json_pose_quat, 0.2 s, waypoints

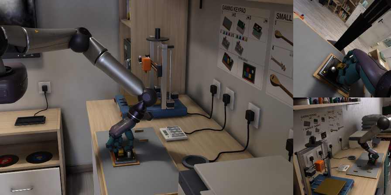R 479 -2 821, 0 -1 -100, -100 -10 0, 13, tips 17 27 106, 17 67 108, 7 44 68, -10 42 60, -22 40 54. Base. Camera 312 -1215 1441, 21 93 -31, 98 -22 0
{"arm": {"position": [0.479, -0.002, 0.821], "rotation": [0.003, 0.741, -0.672, 0.001], "gripper": 0.013, "thumb": [0.017, 0.027, 0.106], "index": [0.017, 0.067, 0.108], "middle": [0.007, 0.044, 0.068], "ring": [-0.010, 0.042, 0.060], "little": [-0.022, 0.040, 0.054]}, "base": [0.000, 0.000, 0.000]}

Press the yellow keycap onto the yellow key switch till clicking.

{"arm": {"position": [0.482, -0.002, 0.832], "index": [0.018, 0.066, 0.107], "middle": [0.007, 0.044, 0.074], "ring": [-0.010, 0.040, 0.064], "little": [-0.021, 0.040, 0.058]}}
